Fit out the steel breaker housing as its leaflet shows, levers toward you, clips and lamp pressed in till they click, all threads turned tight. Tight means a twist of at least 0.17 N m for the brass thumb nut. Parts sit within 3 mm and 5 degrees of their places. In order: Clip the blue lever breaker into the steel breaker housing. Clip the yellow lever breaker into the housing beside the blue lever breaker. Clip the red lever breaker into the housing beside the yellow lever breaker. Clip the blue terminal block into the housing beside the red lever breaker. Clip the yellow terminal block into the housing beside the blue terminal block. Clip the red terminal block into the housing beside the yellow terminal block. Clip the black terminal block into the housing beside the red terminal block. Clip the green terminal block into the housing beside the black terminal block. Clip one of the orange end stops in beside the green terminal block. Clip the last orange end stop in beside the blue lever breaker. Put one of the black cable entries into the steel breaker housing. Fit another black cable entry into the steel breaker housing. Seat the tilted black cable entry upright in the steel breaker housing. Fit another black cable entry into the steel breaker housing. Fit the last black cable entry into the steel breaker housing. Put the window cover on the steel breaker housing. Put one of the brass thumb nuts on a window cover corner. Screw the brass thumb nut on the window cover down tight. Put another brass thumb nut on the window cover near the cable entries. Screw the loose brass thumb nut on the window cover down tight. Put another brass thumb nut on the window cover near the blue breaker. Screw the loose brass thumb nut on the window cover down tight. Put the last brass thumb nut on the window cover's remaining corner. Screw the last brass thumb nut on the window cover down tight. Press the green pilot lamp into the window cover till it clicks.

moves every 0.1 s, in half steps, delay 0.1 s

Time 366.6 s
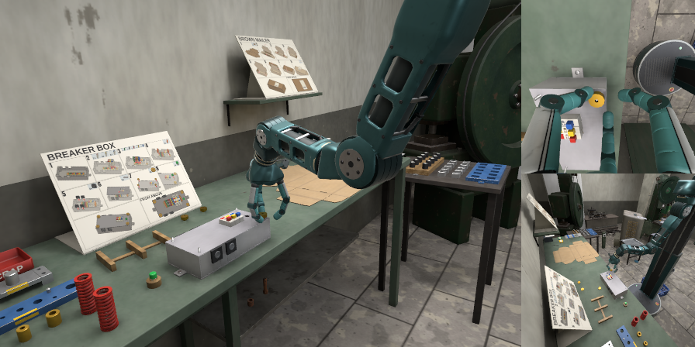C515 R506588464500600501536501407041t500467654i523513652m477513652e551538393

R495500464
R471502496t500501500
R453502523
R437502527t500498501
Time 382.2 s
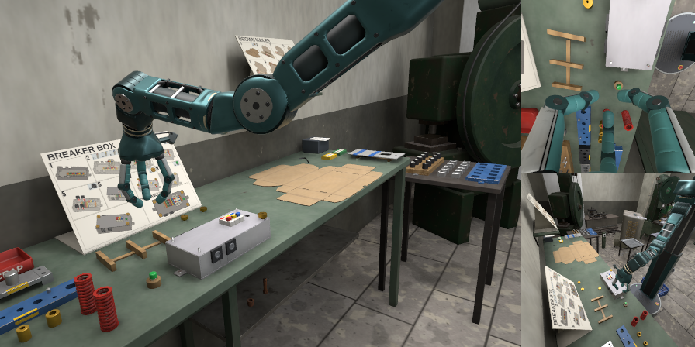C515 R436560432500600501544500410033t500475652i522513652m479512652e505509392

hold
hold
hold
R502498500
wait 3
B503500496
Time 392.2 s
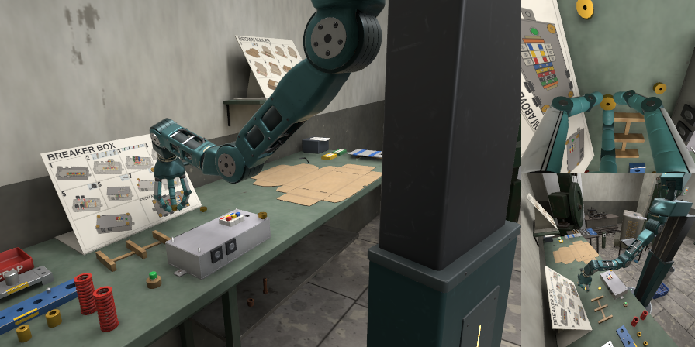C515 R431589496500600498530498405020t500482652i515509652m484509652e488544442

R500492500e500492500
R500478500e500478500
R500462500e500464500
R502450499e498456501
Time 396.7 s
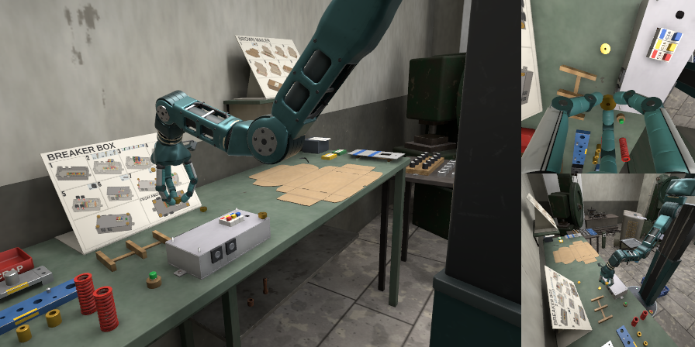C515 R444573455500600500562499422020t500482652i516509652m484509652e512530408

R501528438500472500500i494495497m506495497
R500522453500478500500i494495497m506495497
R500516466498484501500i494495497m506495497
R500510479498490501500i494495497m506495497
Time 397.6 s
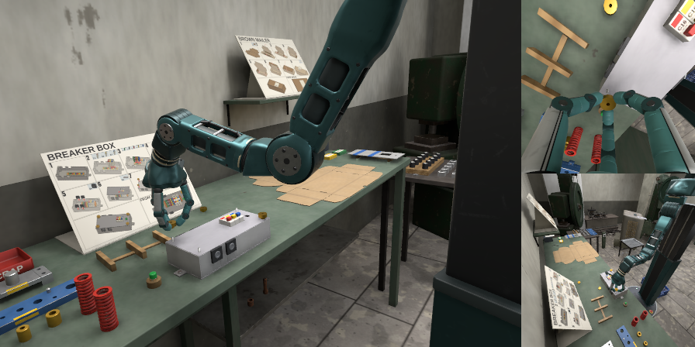C515 R444579440500600500578500437020t500482652i516509652m484509652e517534403

Ri494495497m506495497
Ri494495497m506495497
Ri494495497m506495497
Ri494495497m506495497
Ri494495497m506495497
R500506500i494495497m506495497
R499518498i494495497m506495497
R498526496i494495497m506495497
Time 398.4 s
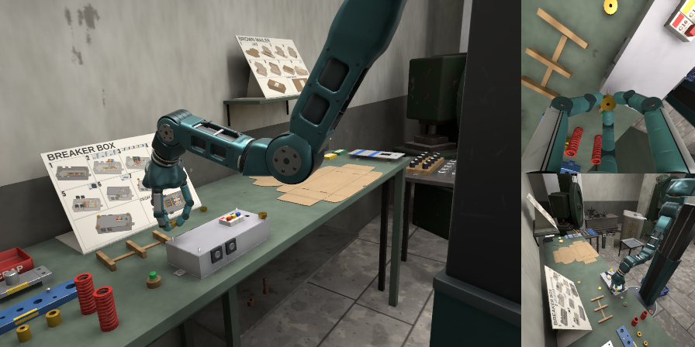C515 R444581440500600500578500437020t500482652i516509652m484509652e517534403

R499524498i494495497m506495497
R499520498i494495497m506495497
R500516500501498502500i494495497m506495497
R500512500i494495497m506495497
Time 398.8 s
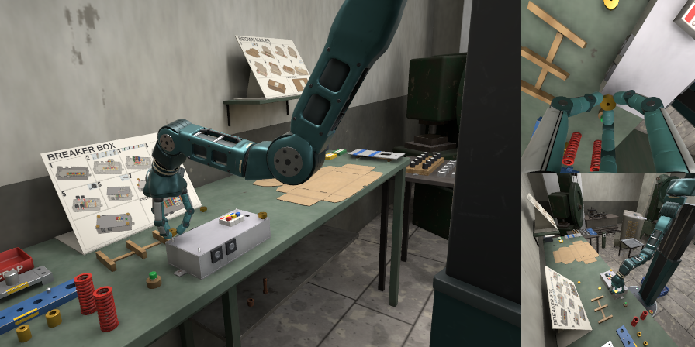C515 R444585440500600500578500438020t500482652i516509652m484509652e518534402

R500506500i494495497m506495497
Ri494495497m506495497
Ri494495497m506495497
Ri494495497m506495497
Ri494495497m506495497
Ri494495497m506495497
Ri494495497m506495497
R500504500i494495497m506495497
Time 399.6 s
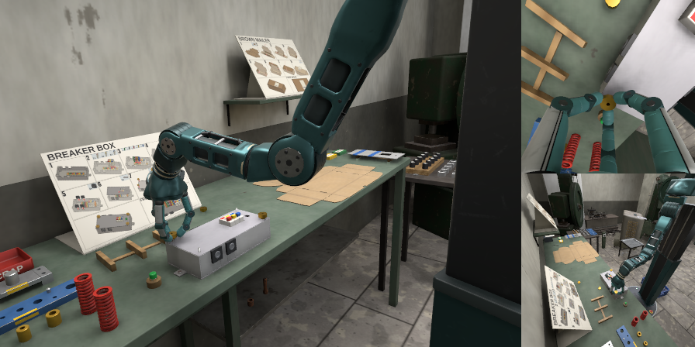C515 R444586440499600500578500438020t500482652i516509652m484509652e518535402

R500506500i494495497m506495497
R500508500i494495497m506495497
R500506500t500503499i497497498m503497499
Rt500501500i499500500m501500500
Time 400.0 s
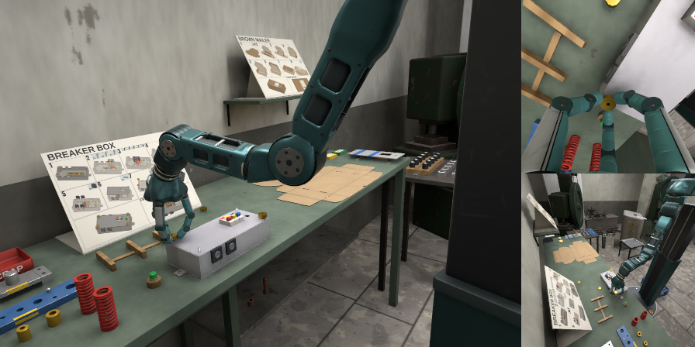C515 R444588440500600500578500438020t500482652i516509652m484509652e518535402

Rt500499500i501500500m499500500
Rt500498500i501501500m499501500
Rt500498500i502501500m498501500
Rt500497500i502501500m497502500
Rt500495500i505503500m496503500
Rm496502500
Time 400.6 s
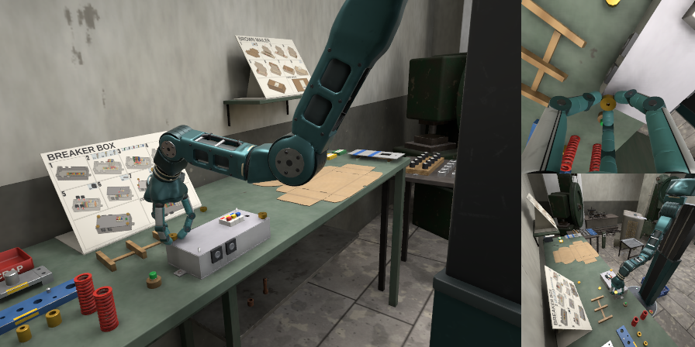C515 R444588440500600500578500438026t500478652i518511652m481511652e518535402

Rt500497500m497502500
Rt500498500
R498498496
R494494489
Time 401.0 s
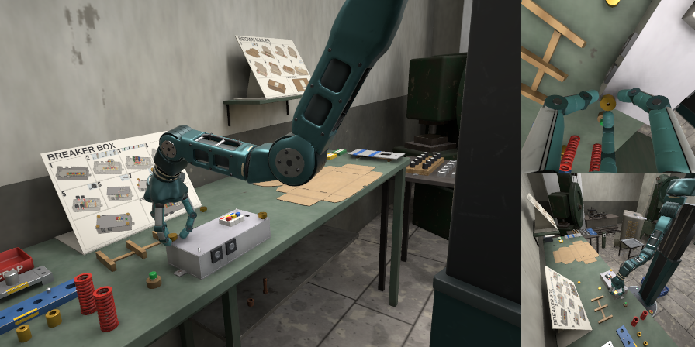C515 R444588440499600500578500438035t500474652i522513652m478513652e518535402

R501494484
R519496485
R543500496
R562500510
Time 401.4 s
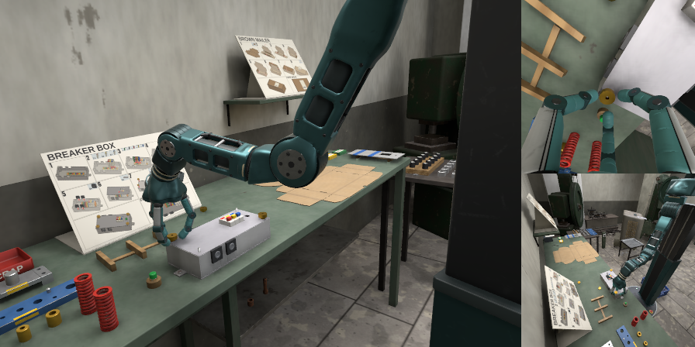C515 R446587437499600500578501438037t500471653i522513652m478513652e522536400

R567504508
R554504478t500512497
R520500465t500510497
R479500482t500502499
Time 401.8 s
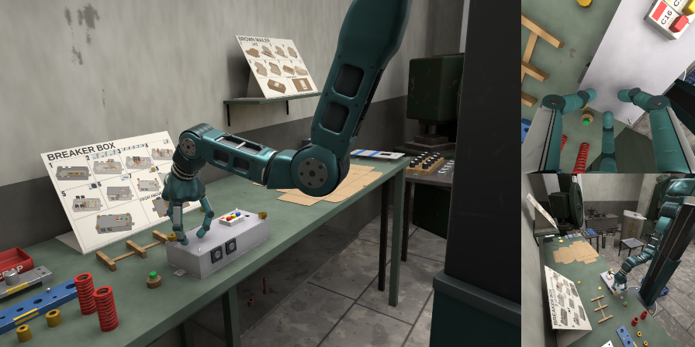C515 R457587436499600500578501438035t500474652i522513652m477513652e530540397

R446502497t500499500
R430502492t500498501
R435500496500500500500t500493503
R456498523t500486506
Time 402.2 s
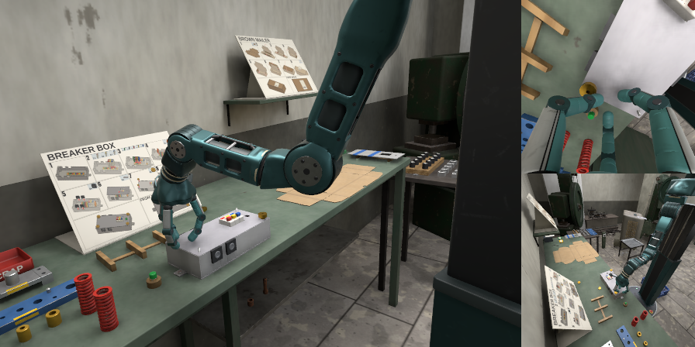C515 R447587433500600500578500438029t500483649i522513652m477513652e520536399

R489500535t500489504
R521500518t500498501
R546500505t500502499
R564500509
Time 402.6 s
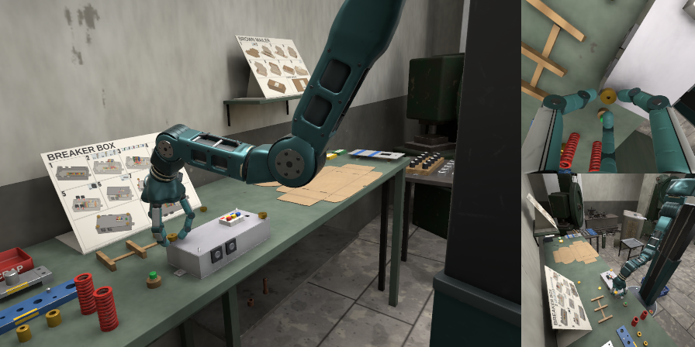C515 R446587437500600500578500438038t500470654i522513652m477513652e521536400

R566502506
R550502476t500512497
R515500465
R476500481t500501500
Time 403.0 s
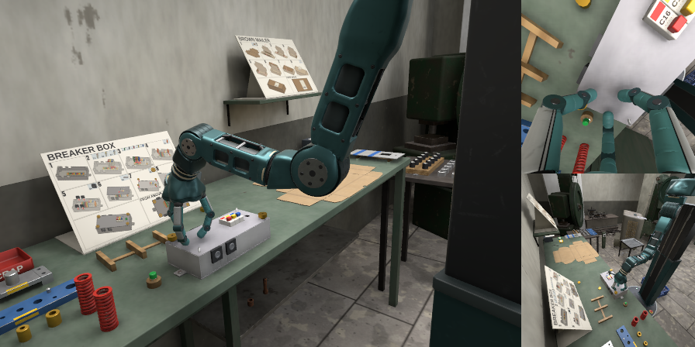C515 R456587436500600500578501438035t500474652i522513652m477513652e530539397

R448500496
R432502491
R435500496t500493502
R456498523t500486505
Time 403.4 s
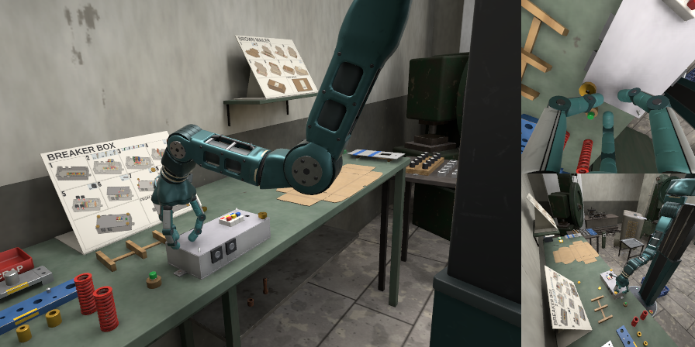C515 R447587433500600500578500438029t500483649i522513652m477513652e520536399

R489502535t500489503
R521502518t500497501
R548500504t500501500
R564498509t500503499
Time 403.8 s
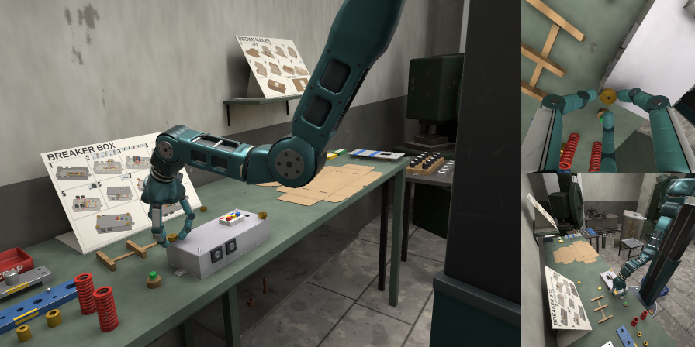C515 R446587437500600500578500438038t500470653i522513652m477513652e522536400

R566500506t500507498
R551502477t500513497
R515500465t500508498
R476500481t500501500
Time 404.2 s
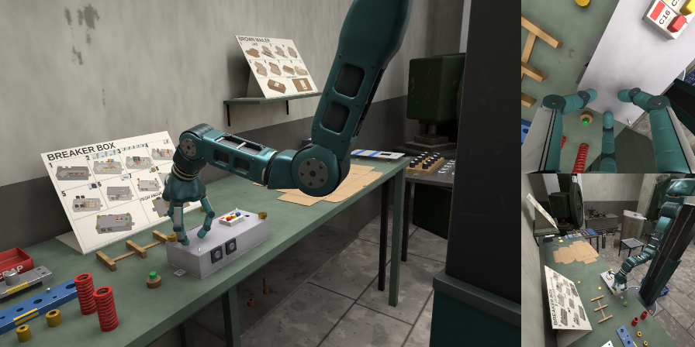C515 R457587436500600500578500438035t500475652i522513652m477513652e530540397

R448502496
R432502491
R435500496t500493502
R454500524t500486505
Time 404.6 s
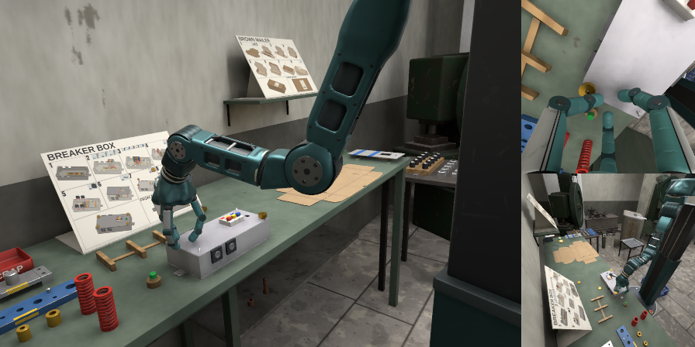C515 R447587433500600500578500438029t500483649i522513652m477513652e520536399

R481502537t500488504
R495500525t500497501
Rt500502499
Rt500503499
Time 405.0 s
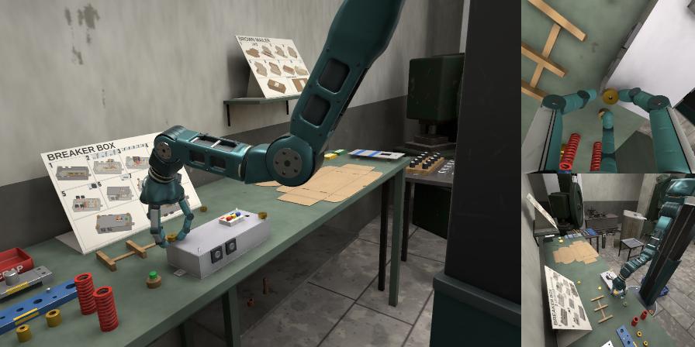C515 R443588438500600500578500438038t500471653i523513652m477513652e517534401

hold
Rt500501500
hold
hold
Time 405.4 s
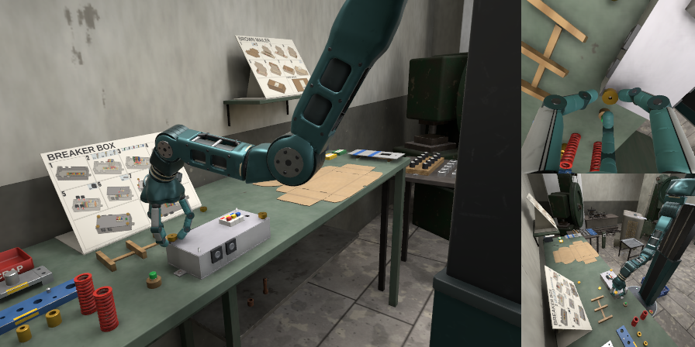C515 R443587438500600500578500438036t500473652i523513652m477513652e517534401

R499500498
hold
Ri499500500
hold
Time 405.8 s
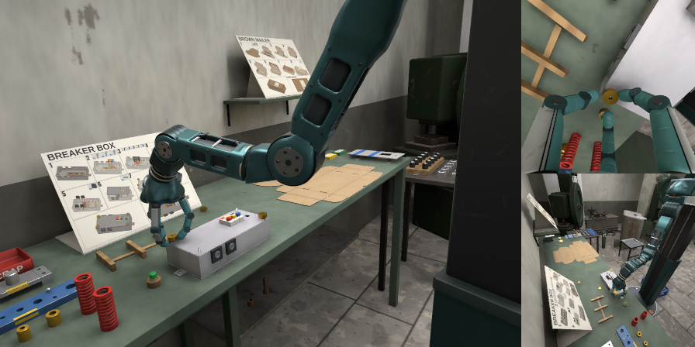C515 R443587438500600500578500438036t500474652i523513652m477513652e517534401

R500500500
R516500496
R536500495
R555502505
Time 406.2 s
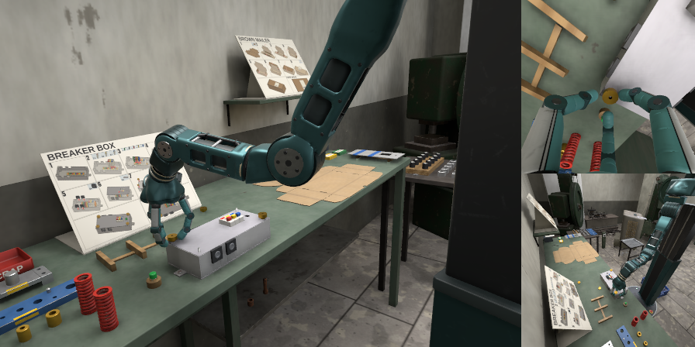C515 R445587437500600500578500438036t500473652i523513652m477513652e520536400

R568502514
R564506493t500509498
R540504465t500512497
R496498471t500505499
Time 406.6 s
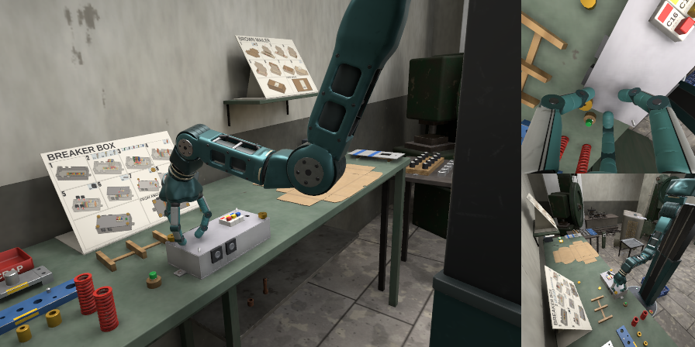C515 R456588437500600500578501438036t500473653i523513652m477513652e529539397

R461500491t500501500
R436502495t500498500
R431502489t500496501
R444500509t500488504
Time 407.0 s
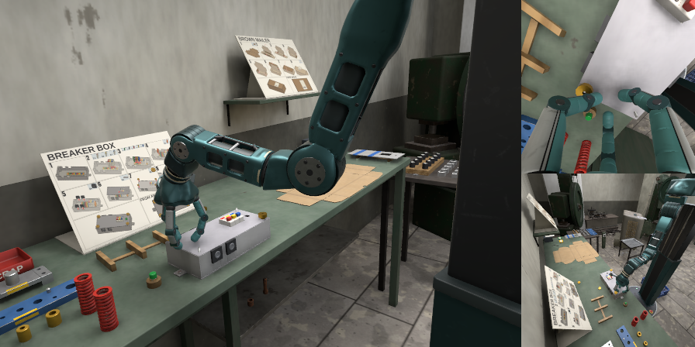C515 R449588433500600500578500438029t500484648i523513652m477513652e521537398

R471500536t500488504
R508502528t500497501
R536500508t500501500
R556498504
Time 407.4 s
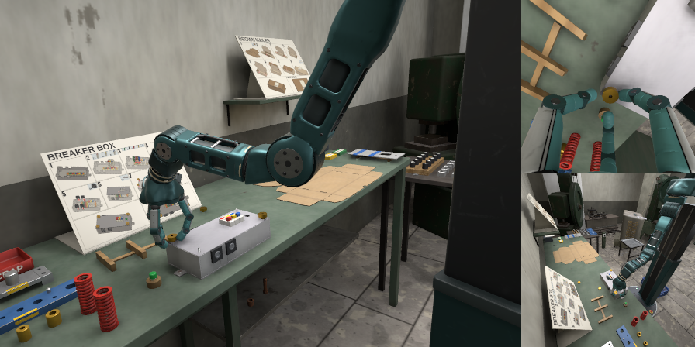C515 R444588437500600500578500438037t500472653i523513652m477513652e520536400

R567498512
R562504492t500510497
R539502466t500512497
R496498471t500504499
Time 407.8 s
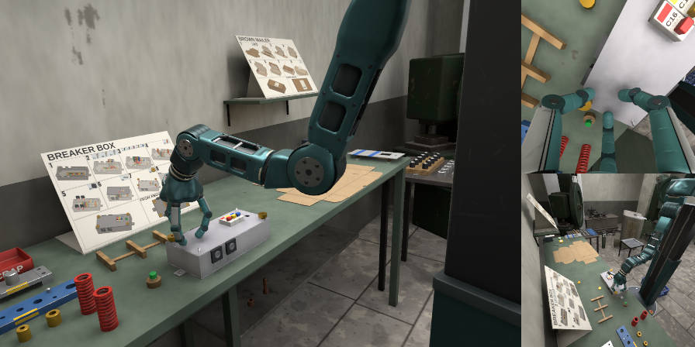C515 R456588437500600500578500438036t500473652i523513652m477513652e529539397

R461500491t500500501
R436502495
R429502490t500496501
R443500507t500488503
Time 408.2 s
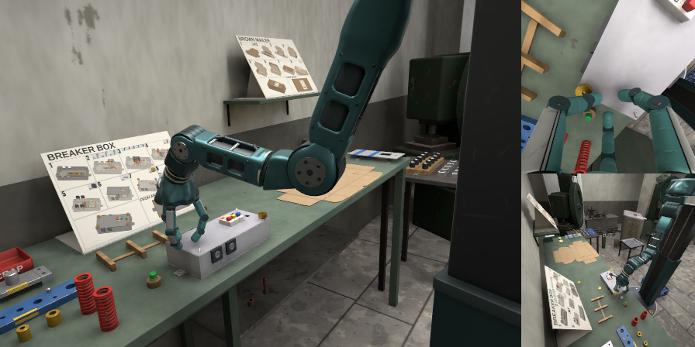C515 R449588433500600500578500438028t500485649i523513652m477513652e521536398

R470502534t500487504
R508502528t500496501
R536500508t500501500
R557498506
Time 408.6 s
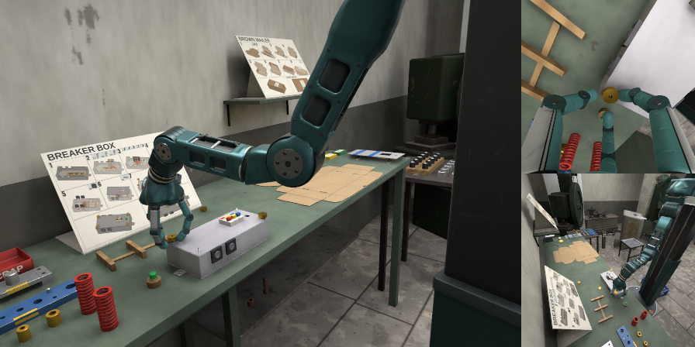C515 R444588437500600500578500438037t500471653i523513652m477513652e520536400

R567498512
R562502492t500510497
R536502465t500512497
R494500472t500504499
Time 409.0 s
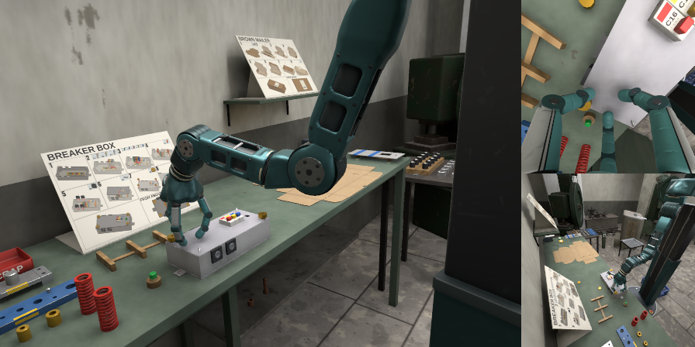C515 R456588437500600500578500438036t500473652i523513652m477513652e529539397

R461500491t500500501
R438502494t500498501
R431502489
R444500509t500488504
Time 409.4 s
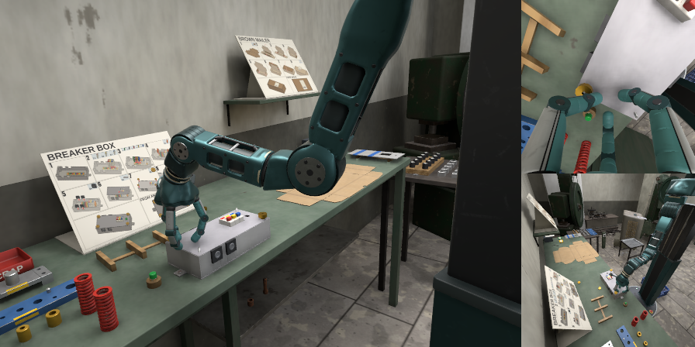C515 R449588433500600500578500438029t500485649i523513652m477513652e521537398

R471502536t500487504
R506502529t500496501
R534498509t500501500
R558498503
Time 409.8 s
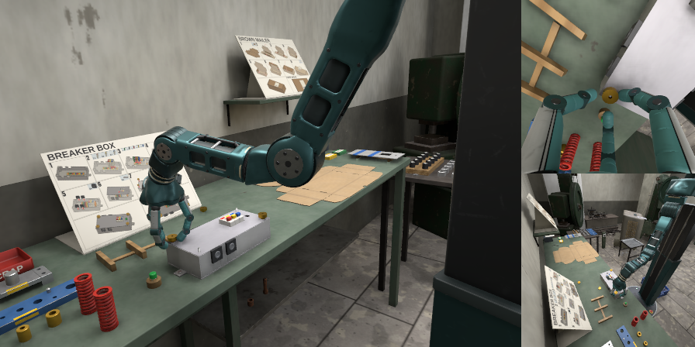C515 R444588437500600500578500438037t500471653i523513652m477513652e520536400

R569498511t500503499
R562504492t500510497
R536502465t500513496
R494498472t500503499
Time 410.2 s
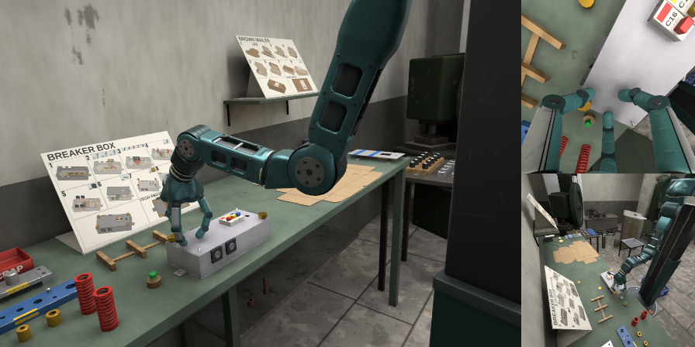C515 R456588437500600500578500438036t500473653i523513652m477513652e530539397

R461500491t500499500
R436502495t500498501
R431502489
R443500508t500488505
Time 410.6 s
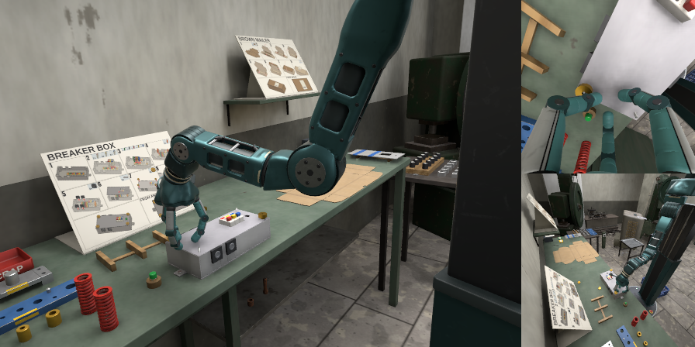C515 R449588433500600500578500438028t500486648i523513652m477513652e522537398

R467500536t500486505
R494504539t500496501
R509502529t500501500
R510498515
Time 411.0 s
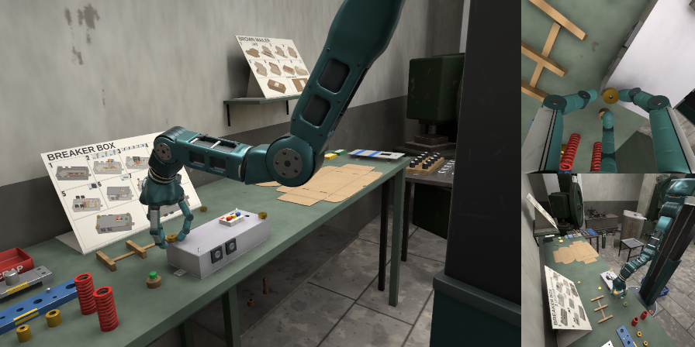C515 R443588439500600500578500438037t500472653i523513652m477513652e518534402

R506500503
hold
Rt500503499i498499500m501499500
Rt500509499i494496500m506496500
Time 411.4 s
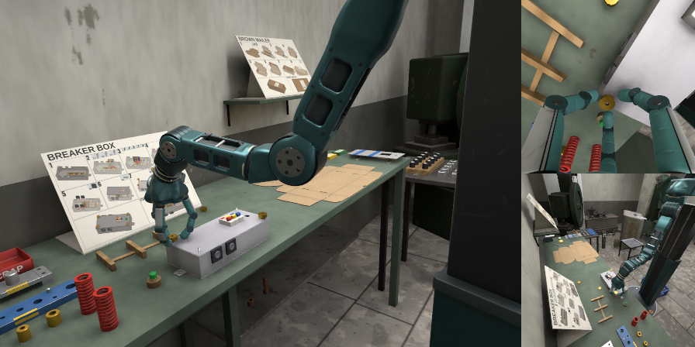C515 R444588440500600500578500438036t500474653i523513652m477513652e518535402

Rt500513499i490494500m510494500
Rt500511500i490494500m510494500
Rt500503498i495497497m504497497
Rt500514491i481489487m517490488
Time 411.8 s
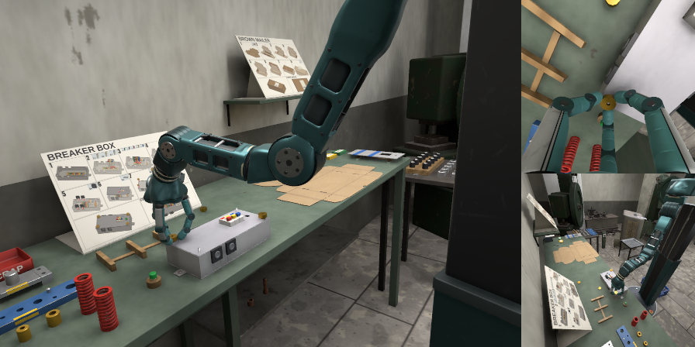C515 R444588440500600501578501438020t500482654i517510654m485509653e518534402

Rt500525483i470482475m528484476
Rt500528481i467481472m531482474
Ri468481473m530482475
Rt500526483i469482474
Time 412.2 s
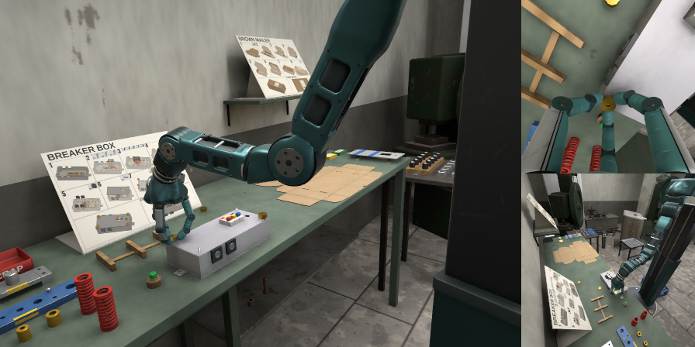C515 R444589440500600500578500438017t500483650i515508651m486508650e518535402

Rt500526484
Ri469482475
hold
R501496497500502500500
R501496497500514500500
R501496497500528500500
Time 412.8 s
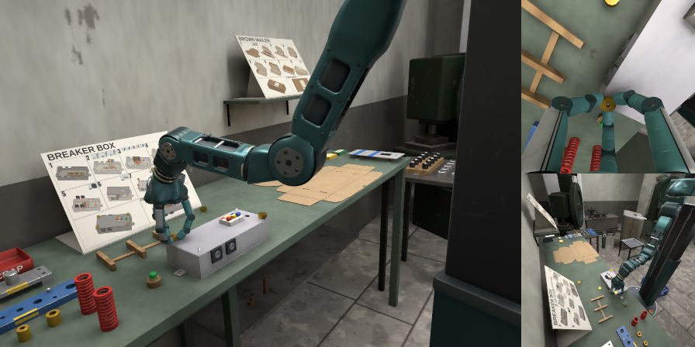C515 R444589440500600500576500435017t500483651i515508651m486508650e518534402

R501496497500546500500
R501496497500560500500
R499496498501568502500
R499496498501570502500
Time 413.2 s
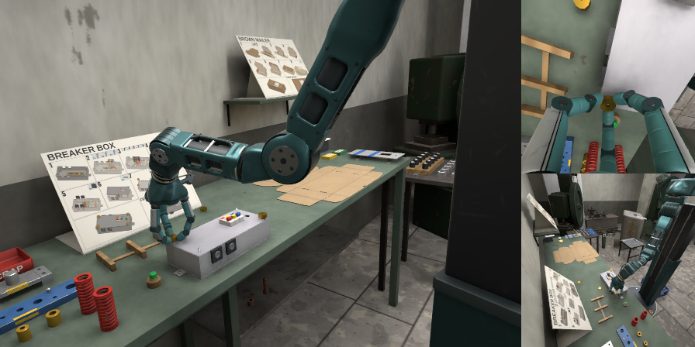C515 R444589440500600500546500411017t500483651i515509651m486508650e514533401

R499496498500572500500
R499496498502572499500
R500496500502572499500t500527483m529482477
R501496502500570500500i470482476m527483478
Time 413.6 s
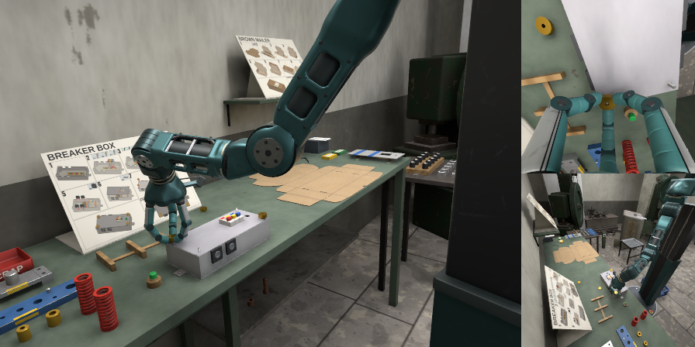C515 R444589439500600500498500400017t500481651i514508650m488507650e506528401

R504496503500560500500i470482476m527483478
R504496503500544500500i471482476m526483478
R504496503499526498500i471482476m526483478
Ri471481476m526483478
